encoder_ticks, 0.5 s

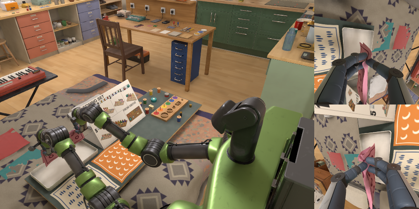R joints -12 60 62 -14 -56 -167, 903 -93 226, 43 -1 -90, -90 2 -43, 0, tips 0 -6 142, 12 7 145, -12 8 145. L joints -11 59 62 -11 -55 -171, 906 100 225, 43 0 -90, 90 -2 43, 0, tips 0 6 141, 12 -6 144, -12 -6 144. Torso joints 362. Base. Camera -5 462 1042, 47 -68 -56, -83 -56 -1
1917,2726,2752,1890,1408,147,0,0,-6,142,12,7,145,-12,8,145,1928,2722,2754,1926,1420,106,0,0,6,141,12,-6,144,-12,-6,144,362,0,0,2048

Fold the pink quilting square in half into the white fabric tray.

1921,2744,2652,1798,1643,237,0,0,10,133,12,-6,138,-12,-6,138,1932,2742,2653,1853,1656,172,0,0,-8,134,12,6,138,-12,6,138,362,0,0,2048
